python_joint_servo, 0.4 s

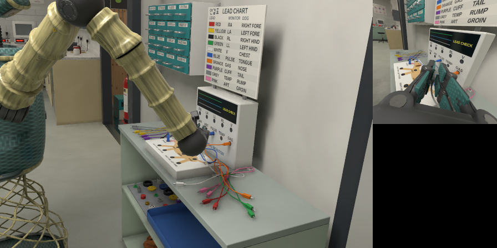R joints 157 44 -28 107 64 -68 45, 668 -498 947, 58 79 -18, 77 -61 -18, 11. Torso joints 496. Base. Camera 55 -1498 1328, 47 84 -29, 88 -48 4
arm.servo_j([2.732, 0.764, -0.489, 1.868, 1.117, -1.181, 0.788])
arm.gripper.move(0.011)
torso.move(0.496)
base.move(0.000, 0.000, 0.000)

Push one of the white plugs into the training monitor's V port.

arm.servo_j([2.771, 0.699, -0.483, 2.032, 1.544, -0.974, 0.782])
arm.gripper.move(0.000)
